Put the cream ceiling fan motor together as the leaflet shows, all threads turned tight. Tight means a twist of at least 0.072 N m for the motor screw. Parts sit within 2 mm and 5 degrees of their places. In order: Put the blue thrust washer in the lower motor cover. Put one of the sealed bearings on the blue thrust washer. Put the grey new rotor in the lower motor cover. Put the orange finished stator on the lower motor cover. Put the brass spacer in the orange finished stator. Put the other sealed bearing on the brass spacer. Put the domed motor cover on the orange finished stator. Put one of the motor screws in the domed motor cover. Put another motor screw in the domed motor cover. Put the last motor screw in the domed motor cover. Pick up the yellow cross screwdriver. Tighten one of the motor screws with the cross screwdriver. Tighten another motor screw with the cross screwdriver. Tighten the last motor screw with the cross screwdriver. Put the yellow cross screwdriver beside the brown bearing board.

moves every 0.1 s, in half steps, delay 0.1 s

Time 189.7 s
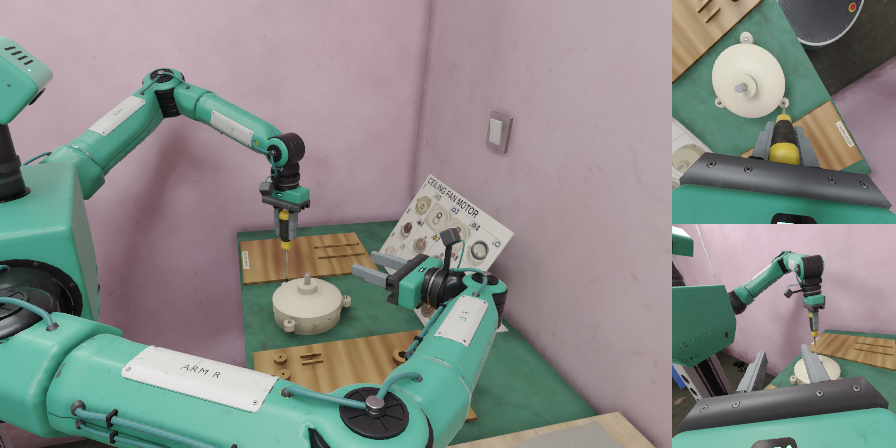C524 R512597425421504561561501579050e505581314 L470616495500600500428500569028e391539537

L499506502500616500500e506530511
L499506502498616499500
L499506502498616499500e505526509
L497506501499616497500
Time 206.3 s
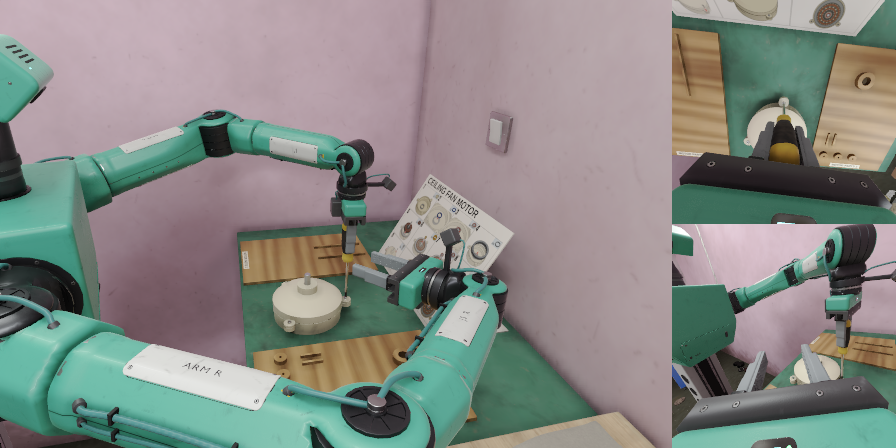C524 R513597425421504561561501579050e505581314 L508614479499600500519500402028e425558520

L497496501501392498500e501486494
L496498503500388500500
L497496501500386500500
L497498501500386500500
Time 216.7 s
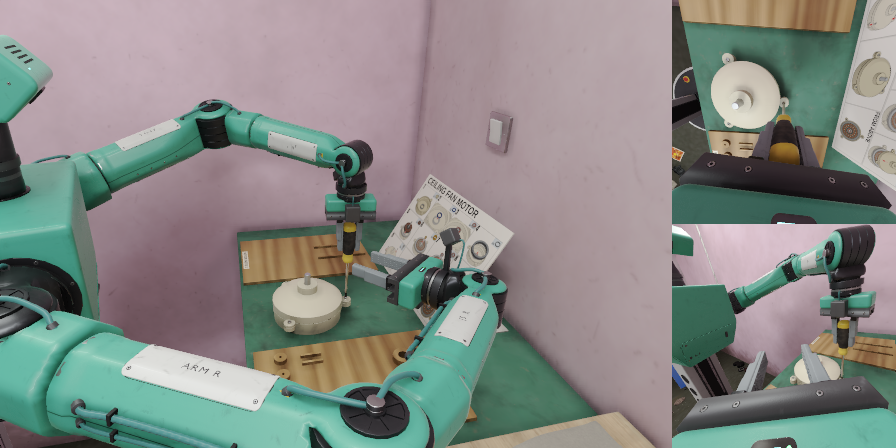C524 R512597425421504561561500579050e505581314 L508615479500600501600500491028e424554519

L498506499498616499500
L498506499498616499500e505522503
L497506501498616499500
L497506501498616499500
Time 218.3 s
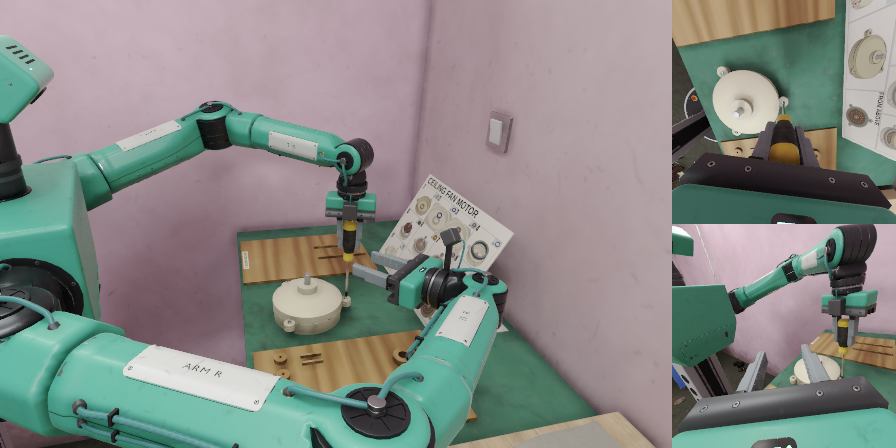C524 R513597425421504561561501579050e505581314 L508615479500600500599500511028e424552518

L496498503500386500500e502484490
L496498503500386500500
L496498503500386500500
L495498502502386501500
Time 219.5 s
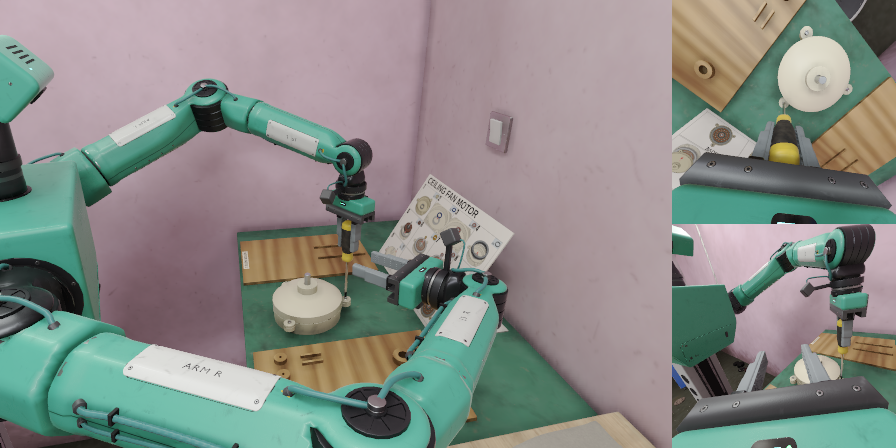C524 R513597425421504561561501579050e505581314 L508615479500600500417500555028e423539512

L497500501503386499500
L497498501501386498500
L496498500500394500500
L496502500500432500500
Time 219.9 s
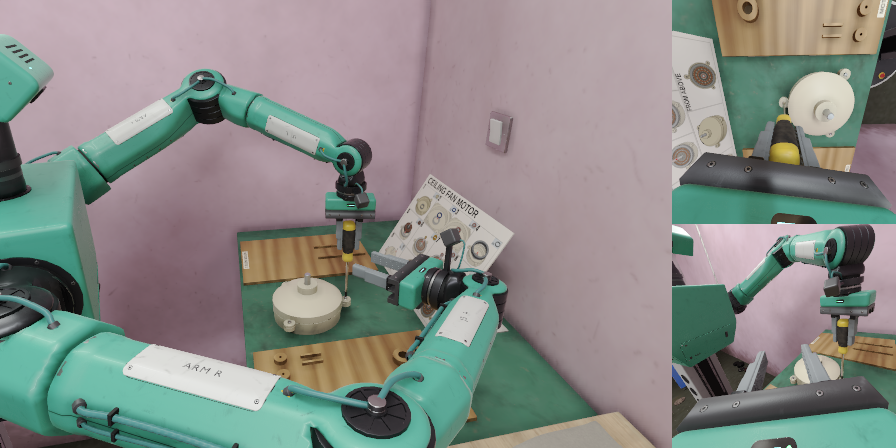C524 R513597425421504561561501579050e505581314 L508615479500600500402500479028e423534508

L497508501
L497508501500496500500
hold
hold
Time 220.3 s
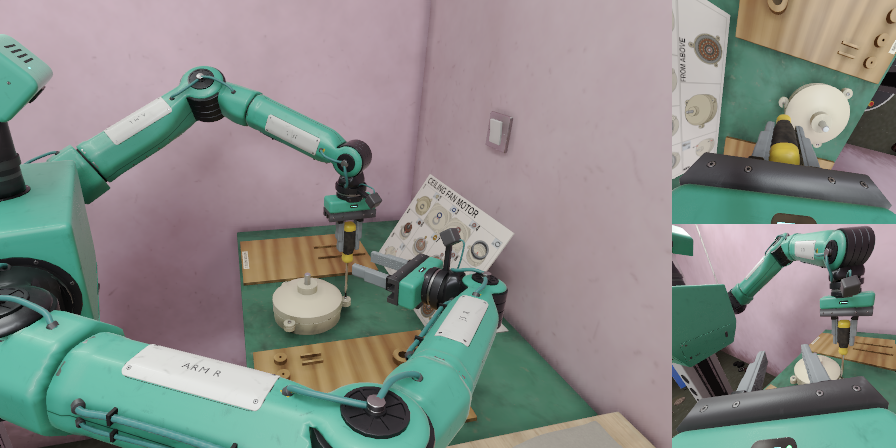C524 R512597425421504561561501579050e505581314 L508615479500600500406500467028e423534507

L497504501498546499500e505514504
L496506500498592499500
L496506500498614499500
L497506501497616501500
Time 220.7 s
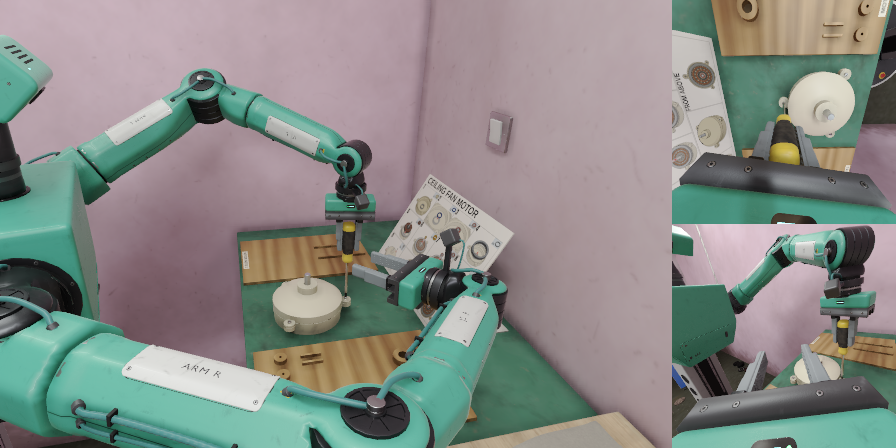C524 R512597425421504561561501579050e505581314 L508615479500600501401500517028e423536510

L497506501497616501500
L496506503497616501500
L495506502497616501500e504532515
L495506502497618501500
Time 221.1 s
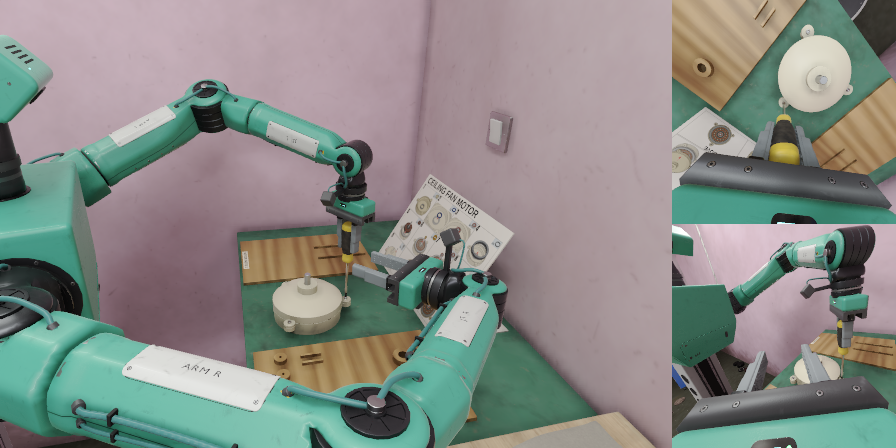C524 R512597425421504561561501579050e505581314 L508616479500600500445500583028e423542513

L496506500497616501500
L497506501497616501500
L497506501497616501500e506530510
L496506503497616501500
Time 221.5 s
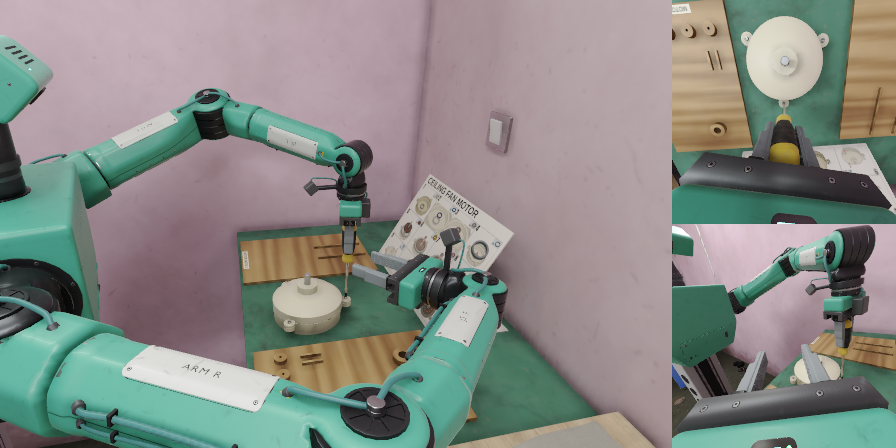C524 R512597425421504561561501579050e505581314 L508616479500600500523500597028e424547516

L497506501498618499500
L497506501498618499500
L497506501500616500500e506528505
L497506501498614499500
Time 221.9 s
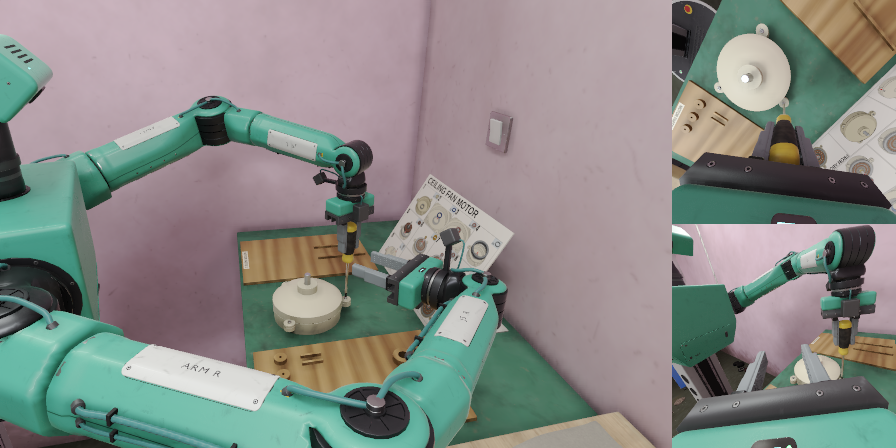C524 R512597425421504561561501579050e505581314 L508616479500600501587500550028e424551518

L497506501498616499500e505522504
L499506502497616501500
L499506502498616499500
L498506499498616499500
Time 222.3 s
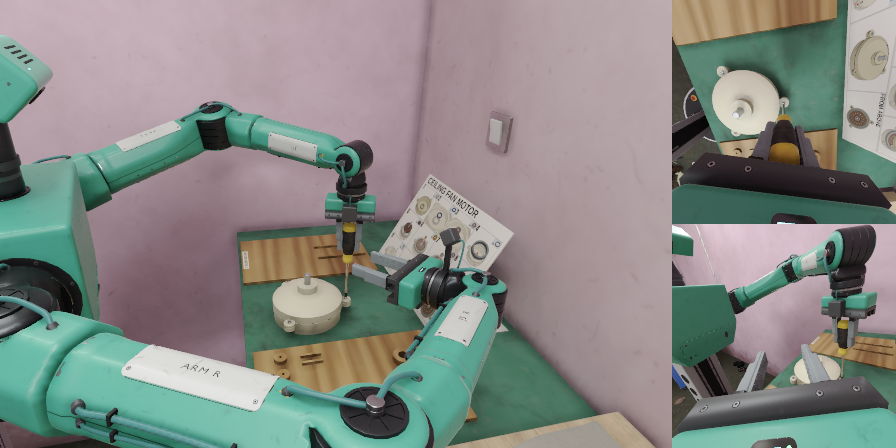C524 R512597425421504561561501579050e505581314 L508616479500600500596500471028e425555519

L497506501498618499500e503520504
L498506499498618499500
L498506499498616499500
L498504499498608499500
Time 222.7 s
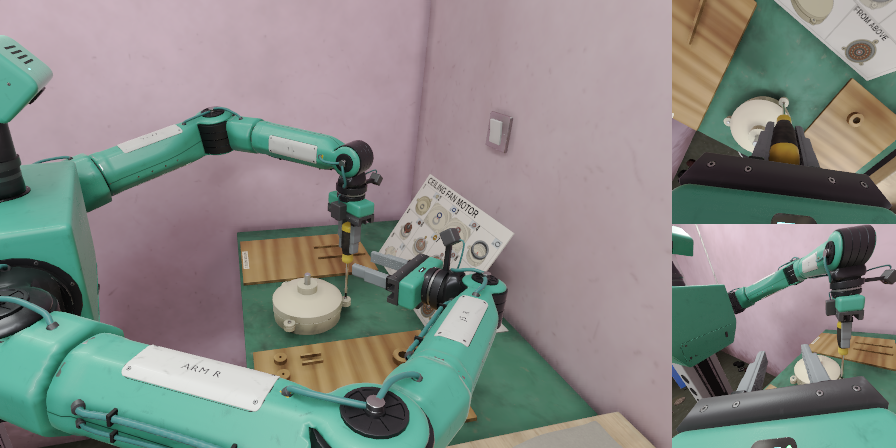C524 R512597425421504561561501579050e505581314 L508616479499600501544501410028e425558519

L497498501498570499500
L497492501498522499500
L497492501499462497500
L497492501499414497500e500484496
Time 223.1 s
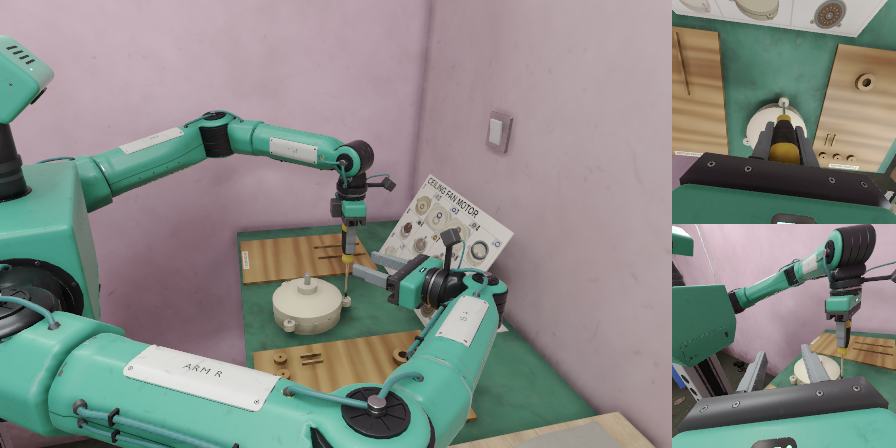C524 R513597425421504561561501579050e505581314 L508615479500600500526500404028e425559520

L497496501501392498500
L497496501500388500500
L497498501500386500500
L496498503500386500500
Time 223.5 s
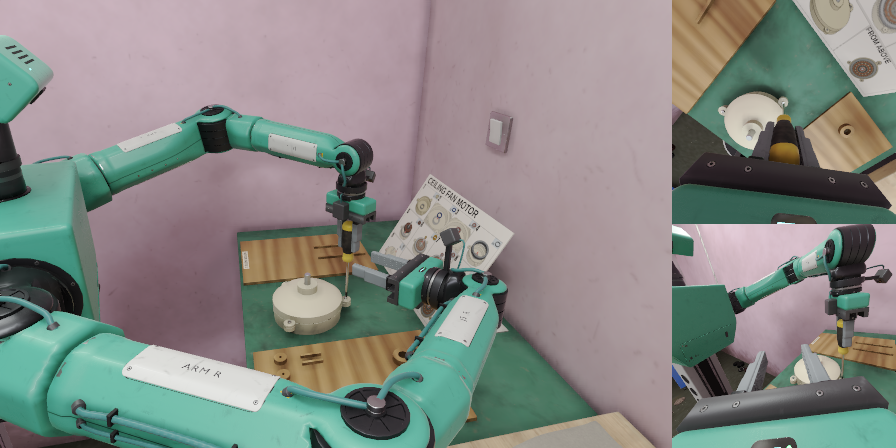C524 R513597425421504561561501579050e505581314 L508615479500600500587500451028e424555519

L496498503502386501500
L496498503502386501500e502484490
L497496501501386498500
L496498500501386498500
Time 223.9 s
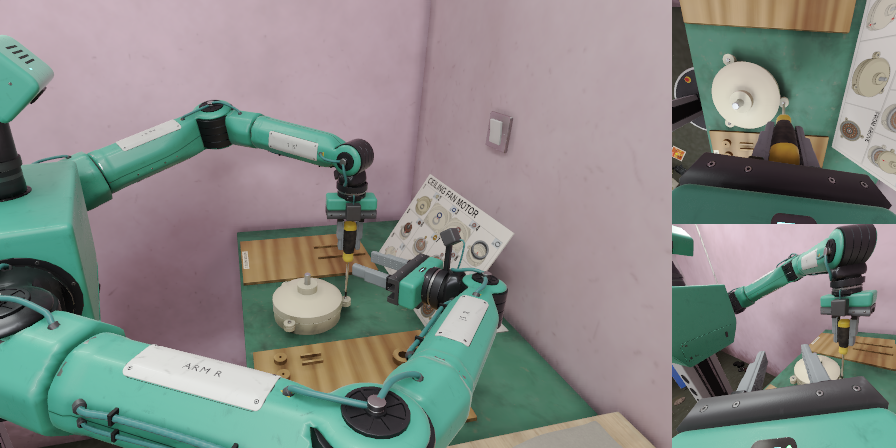C524 R513597425421504561561501579050e505581314 L508615479500600500595500530028e424551518

L495498502500386500500
L495498502500386500500e503482488
L496498503502386501500
L496496500502386501500
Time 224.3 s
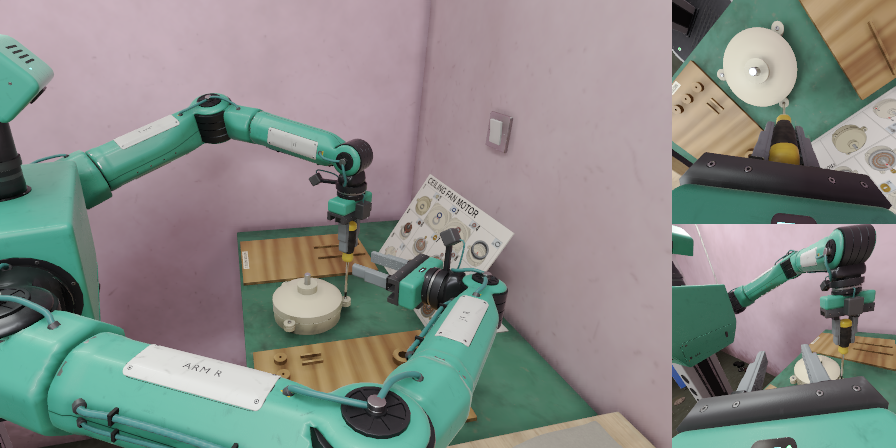C524 R513597425421504561561501579050e505581314 L508615479500600500543500590028e424547516

L496498500501386498500
L496498500503386499500
L496498500502386501500e504480482
L496498500500386500500
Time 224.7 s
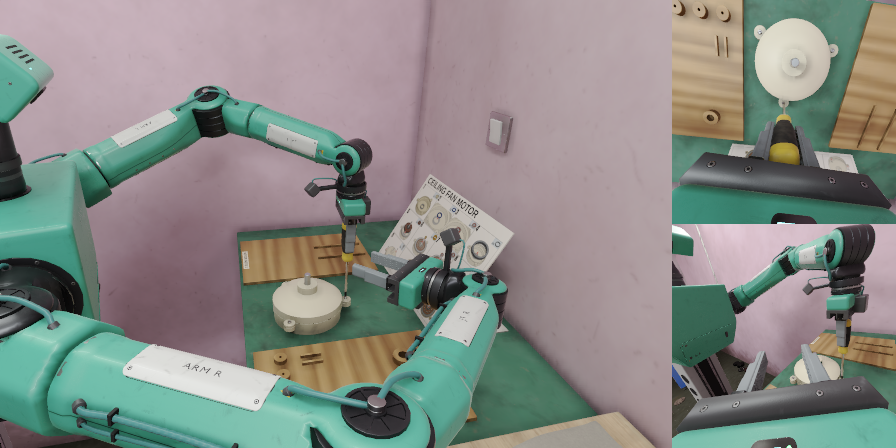C524 R512597425421504561561501579050e505581314 L508615479500600500463500593028e423543514

L497496501501386498500
L496498500500386500500
L497496501500386500500e507478477
L497498501502386501500
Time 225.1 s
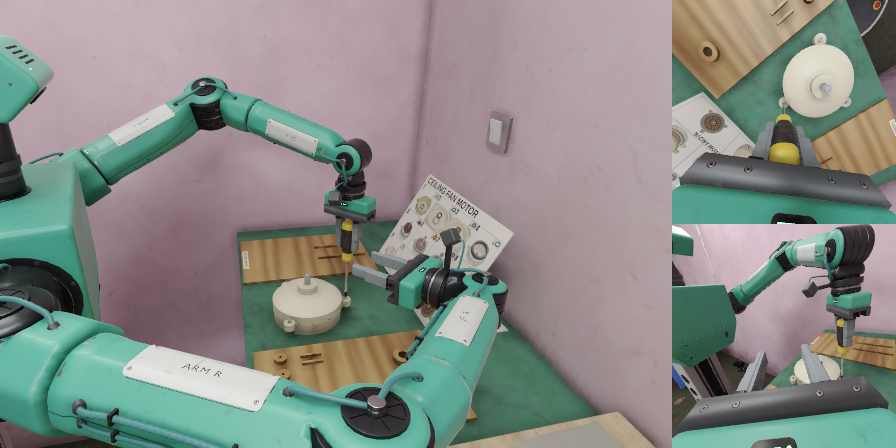C524 R513597425421504561561501579050e505581314 L508615479500600499407500537028e423538511

L498496499502388501500
L496498498500394500500
L497502501500432500500
L496510503500472500500
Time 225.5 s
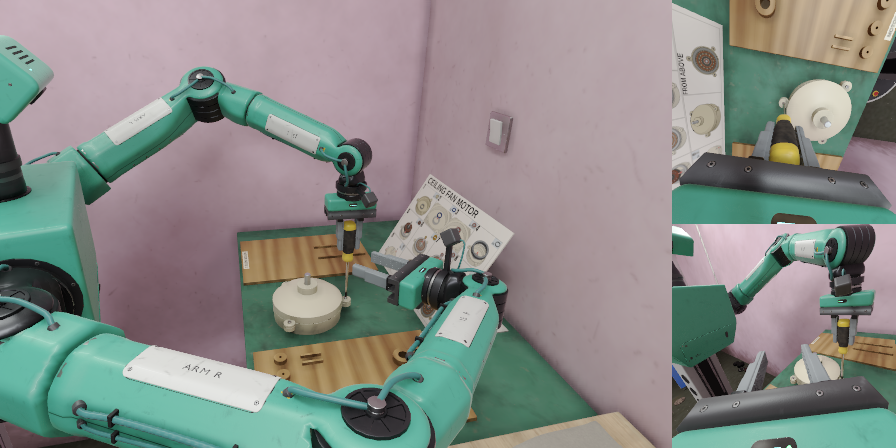C524 R513597425421504561561501579050e505581314 L508615479500600500405500469028e423533507

hold
hold
hold
L496506500500548500500
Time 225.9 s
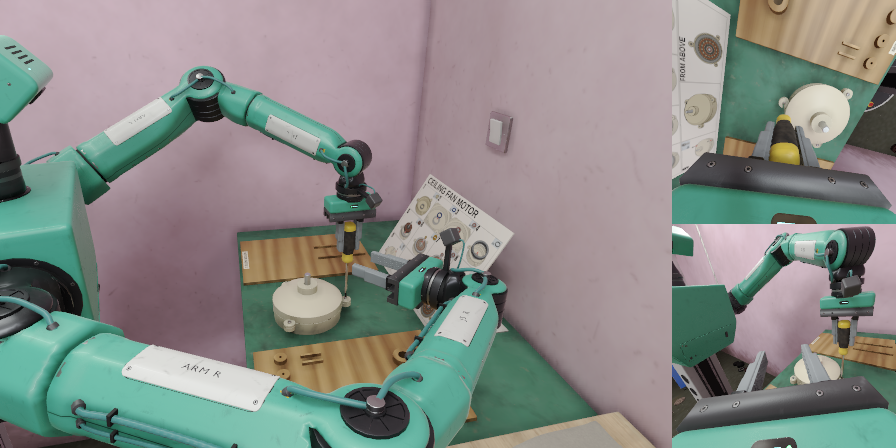C524 R512597425421504561561501579050e505581314 L508616479500600500406500467028e423533507

L496506500498592499500
L495508502498614499500
L495508502497616501500e506534520
L496508500497616501500e506532516
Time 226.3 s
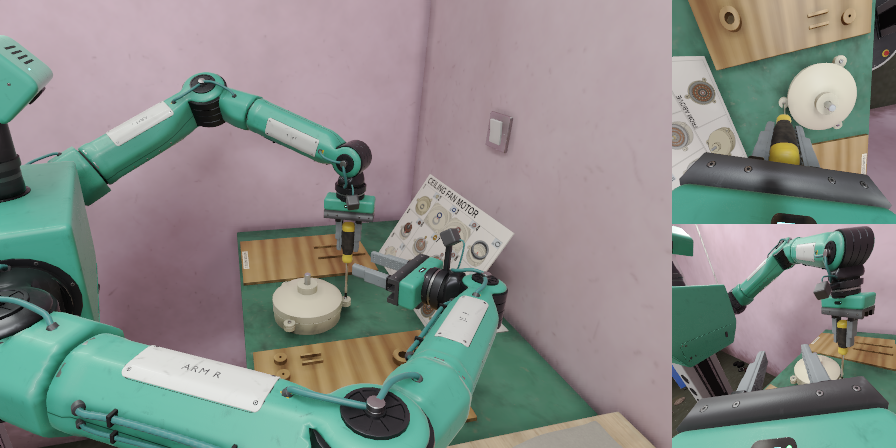C524 R512597425421504561561501579050e505581314 L508616479500600500407500537028e423538511

L496508500497616501500e507532514
L496508500499616502500
L496508503497616501500
L496508503497616501500
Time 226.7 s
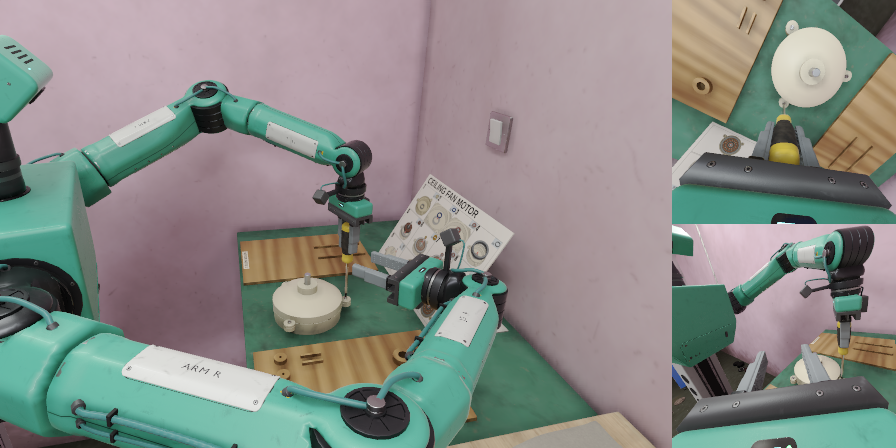C524 R512597425421504561561501579050e505581314 L508616479500600501463499593028e423543514

L496508503497616501500
L496508503499618502500
L496508503499616502500e506528507
L496508503500616500500e506524505
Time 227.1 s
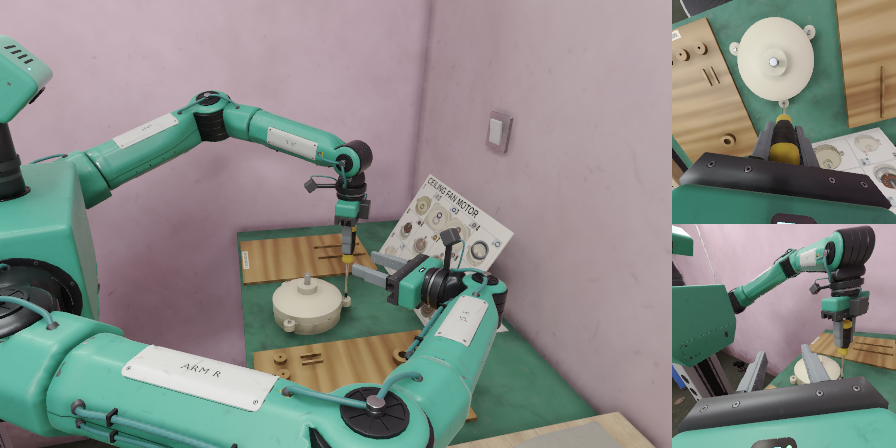C524 R512597425421504561561501579050e505581314 L508616479500600500542500591028e424548517

L496508503500616500500e506528507
L496508503500616500500e506528507
L498508504499616502500e507526503
L499508502499616502500e508526502
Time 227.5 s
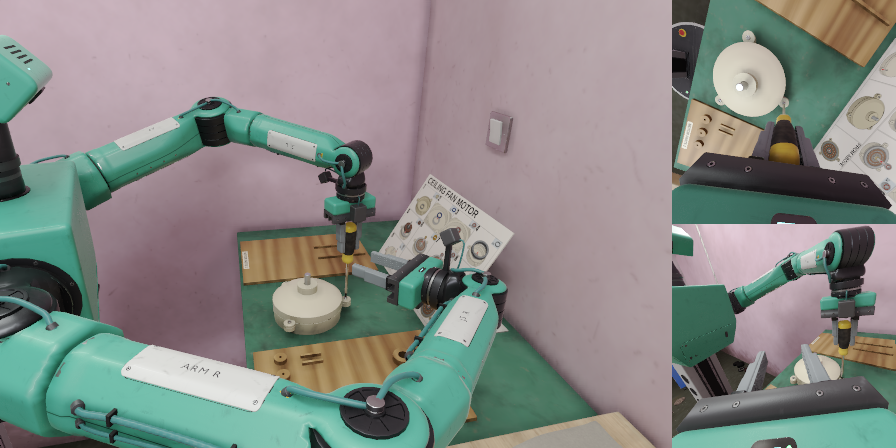C524 R512597425421504561561501579050e505581314 L508616479500600500595500531028e424552518

L499508502500616500500e505526504
L497508501498618499500e505524504
L497508501498616499500
L497508501498616499500
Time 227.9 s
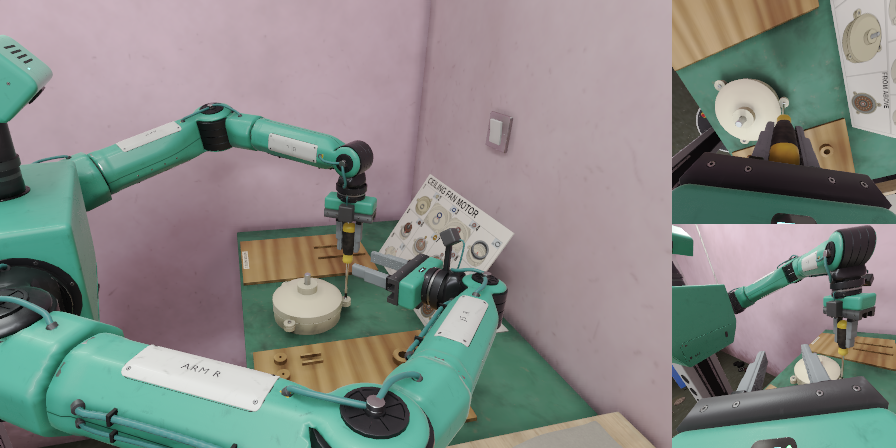C524 R512597425421504561561501579050e505581314 L508616479500600500588500452028e425555519

L497508501498616499500
L497508501498616499500
L498506499498608499500
L498500499498570499500e503508499
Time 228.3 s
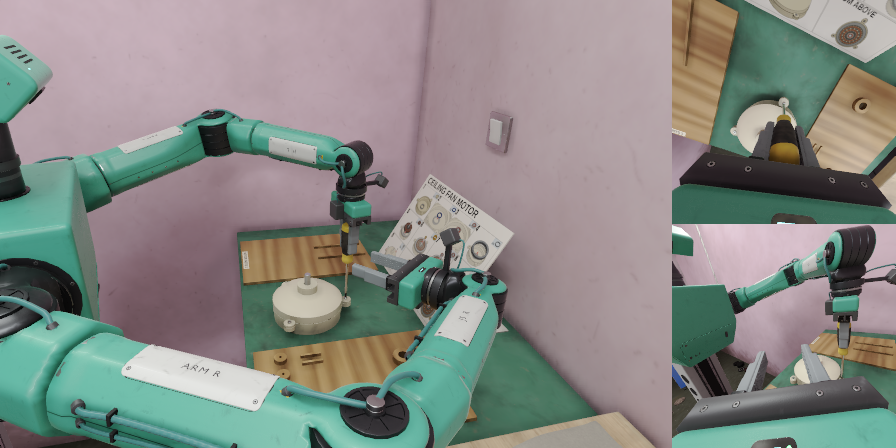C524 R512597425421504561561501579050e505581314 L508616479500600501527501404028e425559520

L498494499498522499500
L498492499499462497500
L497492501501414498500
L497494501501392498500
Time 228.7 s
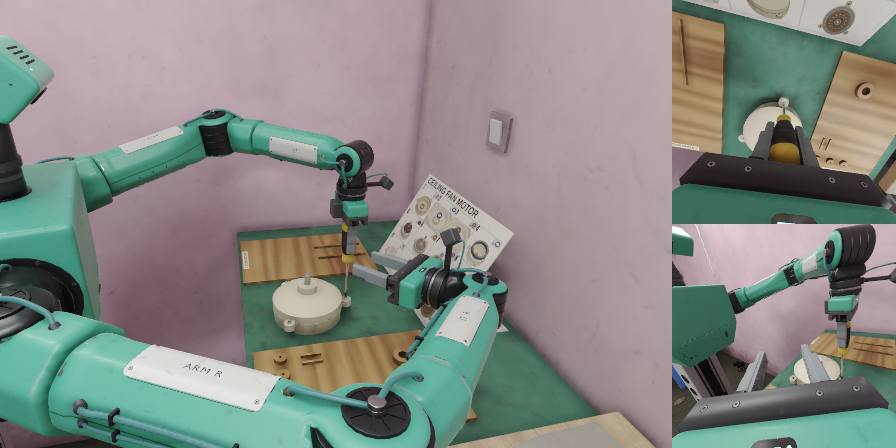C524 R513597425421504561561501579050e505581314 L508615479500600500544500410028e425557520

L496498503501388498500
L496498503500386500500e501486494
L496498503500386500500
L497496501500386500500
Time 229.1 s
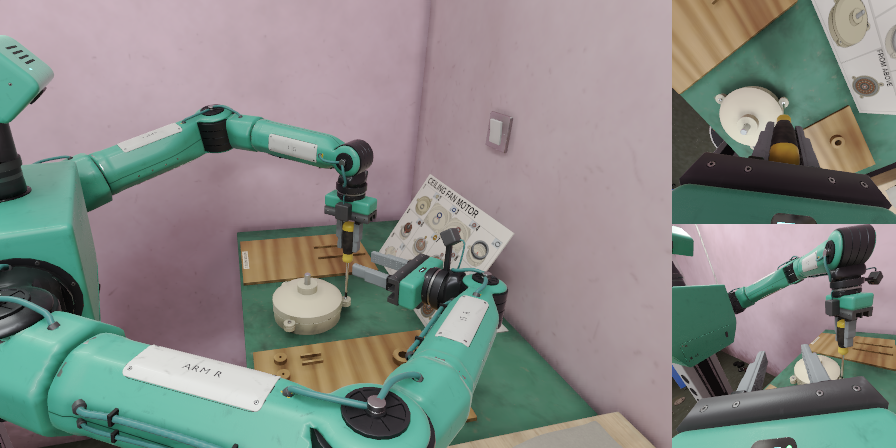C524 R513597425421504561561501579050e505581314 L508615479500600500595500470028e424554519

L496498503501386498500
L496498503503386499500e502484490
L495498502502386501500
L496498500500386500500
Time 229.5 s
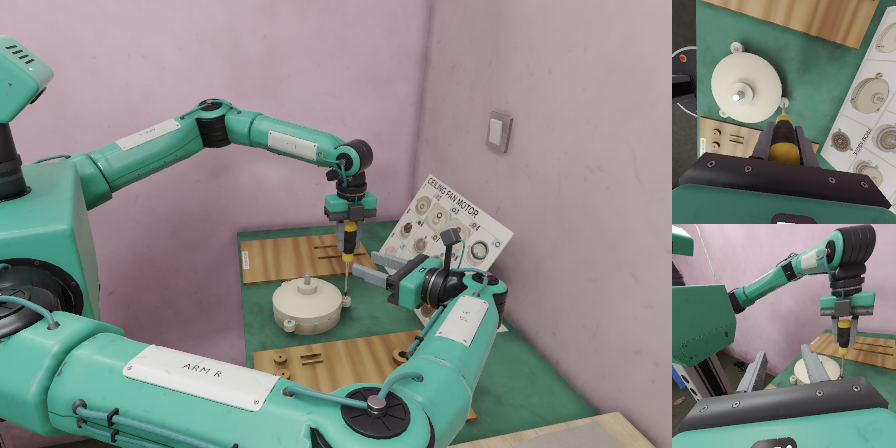C524 R513597425421504561561501579050e505581314 L508615479500600501587500549028e424551518

L496498500501386498500
L495498502503386499500e501480487
L495496502500386500500
L496498500500386500500
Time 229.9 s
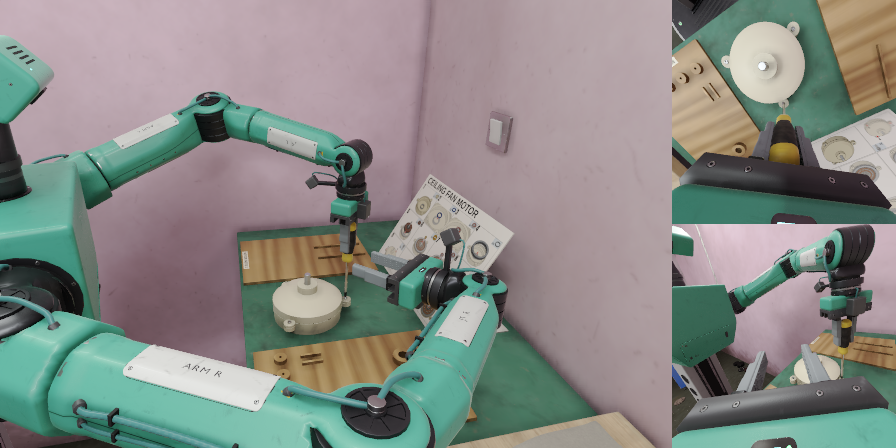C524 R513597425421504561561501579050e505581314 L508615479500600500524500597028e423547516

L496498500502386501500
L497498501502386501500e504478482
L497498501502388501500
L496498500503386499500
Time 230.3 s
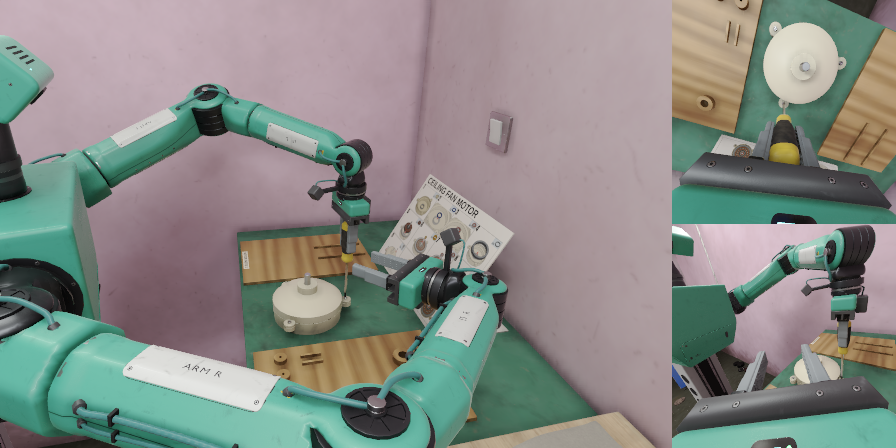C524 R513597425421504561561501579050e505581314 L508615479499600500445500584028e423542514

L496498498503386499500
L496496500500386500500
L498498499500388500500e505478476
L497498501500386500500
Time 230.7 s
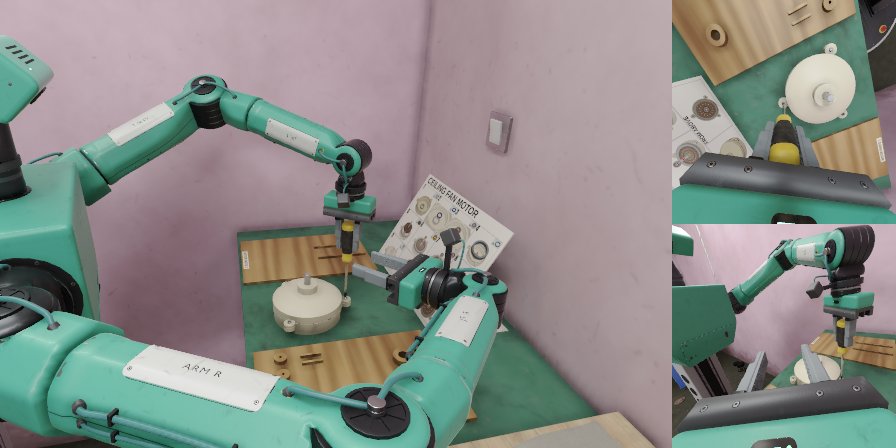C524 R513597425421504561561501579050e505581314 L508615479500600500402500518028e423537510

L497498501502394501500
L497502501500432500500
L497508501500472500500
hold
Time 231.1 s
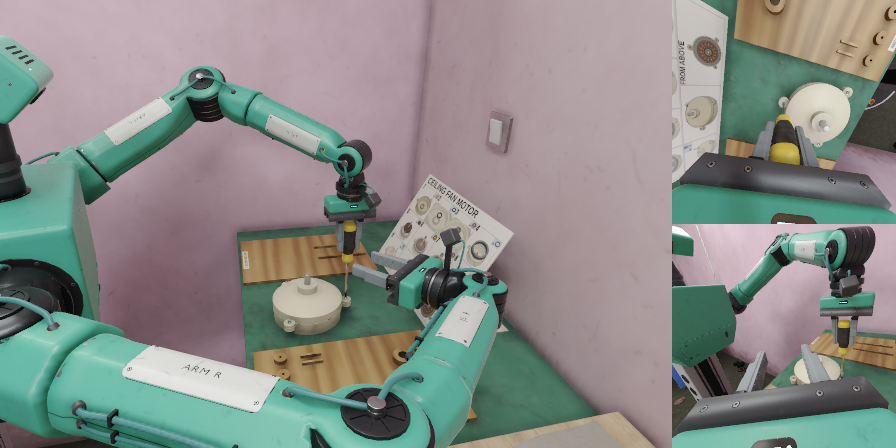C524 R512597425421504561561501579050e505581314 L508616479500600500406500467028e423533507

L497506501
hold
hold
L496506500500546500500
L496506500498592499500
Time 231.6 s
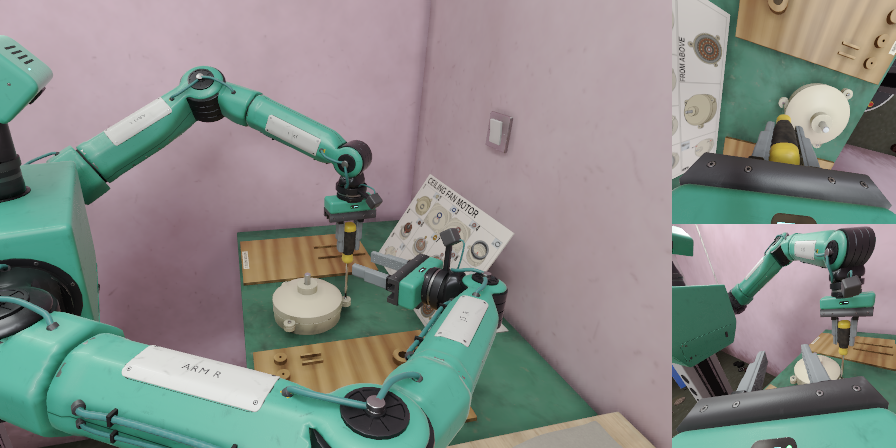C524 R512597425421504561561501579050e505581314 L508616479500600500403500477028e423534507

L495506502498614499500
L495506502497616501500
L495506502497618501500e506532516
L496506503497618501500
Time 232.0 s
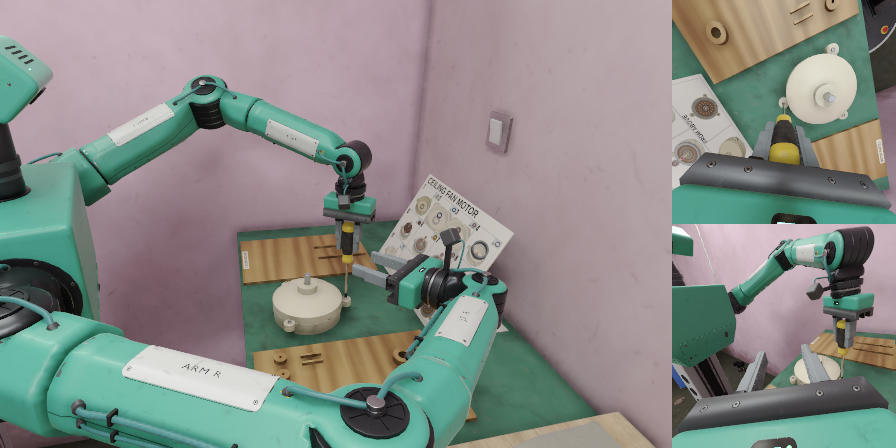C524 R512597425421504561561501579050e505581314 L508616479500600500416500554028e423539512

L496506500497616501500
L496506500499616502500
L496506503497618501500
L496506503497616501500e505532513
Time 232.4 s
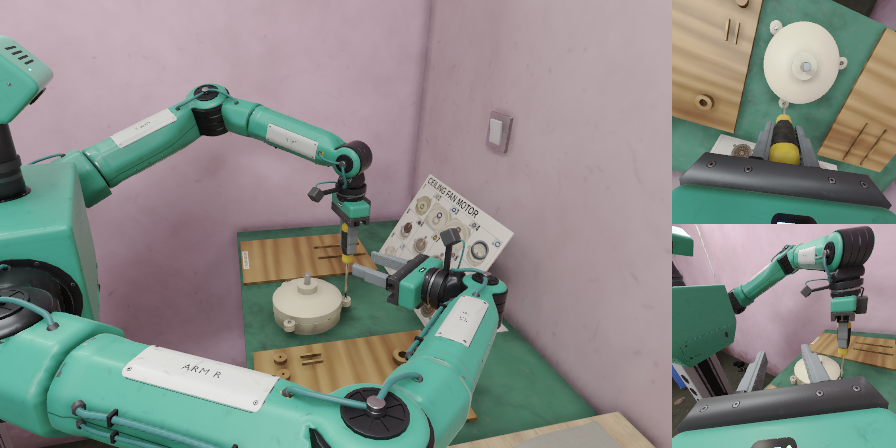C524 R513597425421504561561501579050e505581314 L508616479500600501483499599028e424545515

L496506503497616501500
L497506501500616500500
L497506501500616500500
L496506503497616501500e506526505
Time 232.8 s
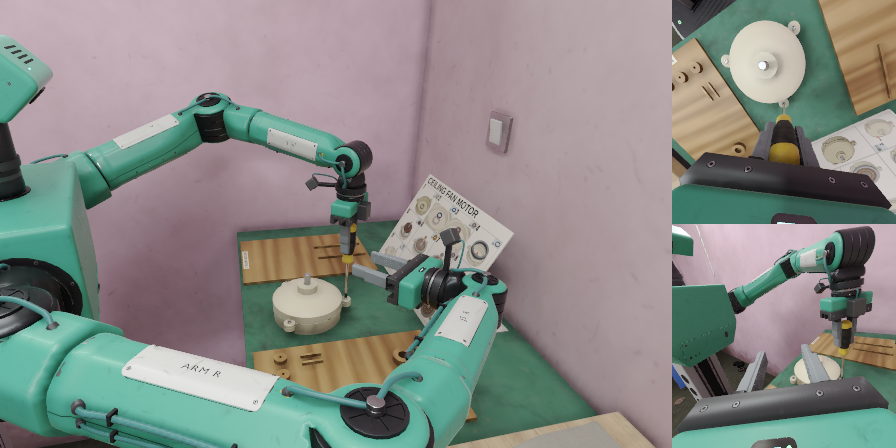C524 R512597425421504561561501579050e505581314 L508616479500600501560499580028e424550517

L496506503497616501500
L497506501498616499500
L497506501500616500500
L499506502500618500500e508524502
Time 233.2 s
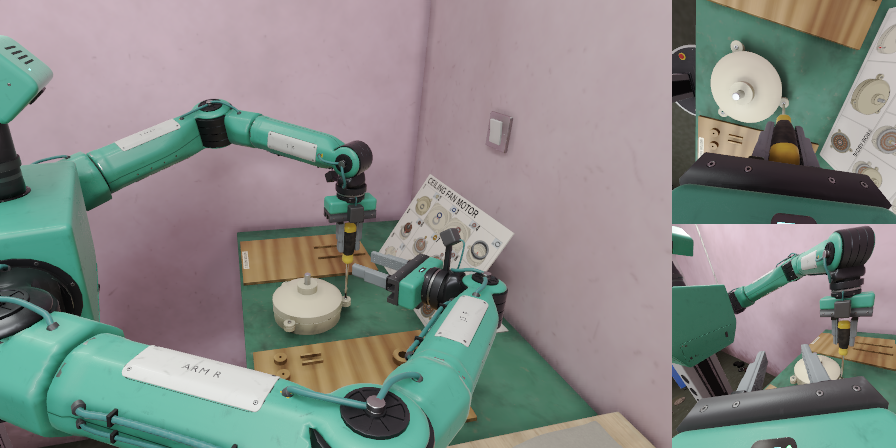C524 R512597425421504561561501579050e505581314 L508616479500600501599500512028e424553518

L499506502497618501500
L497506501498616499500
L497506501498616499500
L497506501498616499500e504516502
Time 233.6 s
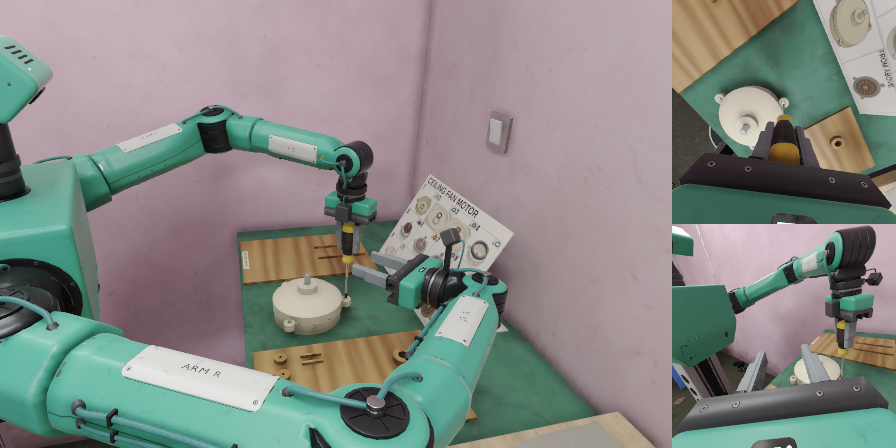C524 R512597425421504561561501579050e505581314 L508616479500600500576500435028e425557519

L498506499498616499500
L498506499498608499500
L498500499498570499500
L497494501498522499500
